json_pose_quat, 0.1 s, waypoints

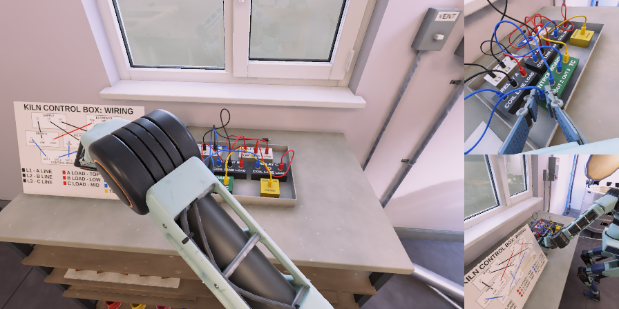R 521 339 66, 49 -55 -67, -73 -68 2, 17. Base. Camera 5 142 588, 77 6 -63, 8 -100 0
{"arm": {"position": [0.521, 0.339, 0.066], "rotation": [0.172, 0.840, -0.362, 0.367], "gripper": 0.017}, "base": [0.000, 0.000, 0.000]}

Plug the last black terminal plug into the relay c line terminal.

{"arm": {"position": [0.503, 0.360, 0.090], "rotation": [0.175, 0.839, -0.361, 0.369]}, "base": [0.000, -0.001, 0.000]}
